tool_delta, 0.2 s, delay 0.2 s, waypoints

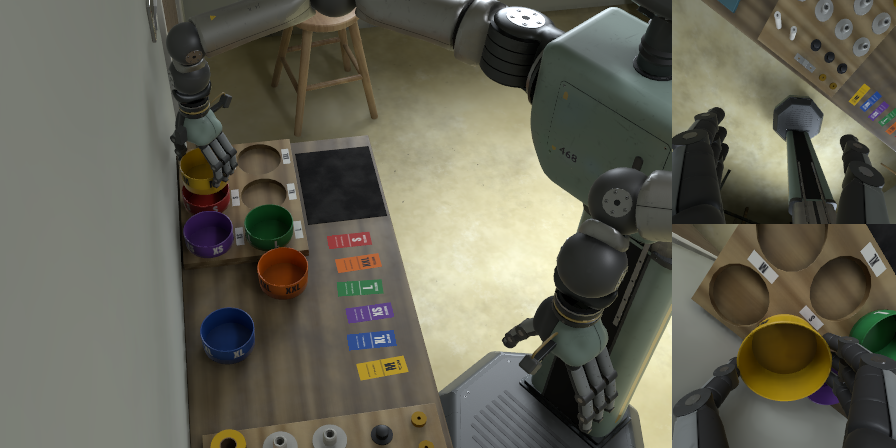R -271 1239 1283, 0 100 -1, 84 -1 -54, 92, tips 0 -55 145, 23 51 147, 0 55 146, -23 50 147. L 292 989 623, 0 100 0, -65 0 76, 126, tips 0 76 145, 23 -74 147, 0 -74 147, -23 -74 147. Base. Camera 2172, 0 74 67, 100 0 0

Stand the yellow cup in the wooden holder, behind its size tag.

R561442512500501500485t500510501i500495500m500491501r500496500 L500499500500500500500 B499500500
